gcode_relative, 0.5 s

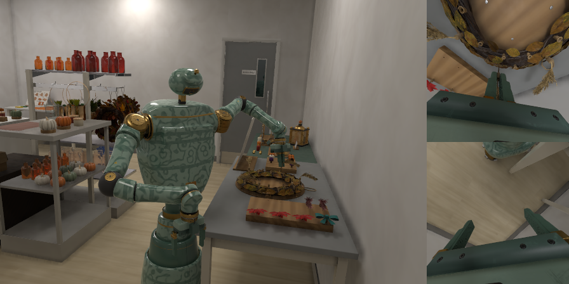R 433 -194 29, 0 0 -100, 0 100 0, 110. L 203 590 180, 25 -6 -97, 23 97 0, 7. Base. Camera 1323 -789 683, -77 60 -22, 61 79 4

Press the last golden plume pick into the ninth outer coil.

T2 G91 G1 X-83.9 Y120.8 Z0.1 A0.1 B-0.1 C33.3 S6.0
